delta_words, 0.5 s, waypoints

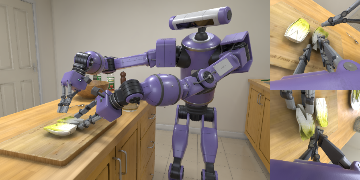R -302 228 797, -25 82 -52, -65 -54 -53, 0. L -203 264 748, -78 56 28, -8 -54 84, 28. Camera 316, 0 18 98, 100 -1 0

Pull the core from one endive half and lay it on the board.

R right 0 L left 3 down 3 away 1 cw 1 tipleft 1
